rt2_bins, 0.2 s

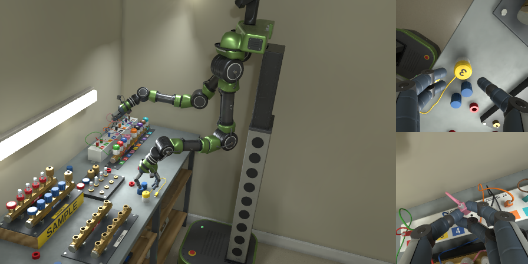R 770 -34 185, 64 0 -77, -18 -97 -15, 0, tips 0 -6 143, 12 14 147, -12 -5 141. L 362 451 89, 3 -5 -100, 87 50 0, 50, tips 0 34 146, 12 -33 147, -12 -33 147. Base. Camera -161 1931 1119, 18 -89 -41, -96 -24 10

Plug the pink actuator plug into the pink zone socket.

0 128 127 106 129 123 127 255 128 128 128 128 128 128 128 128 128 128 128 128 128 128 128 154 128 128 128 128 128 128 128 128 128 128 128 128
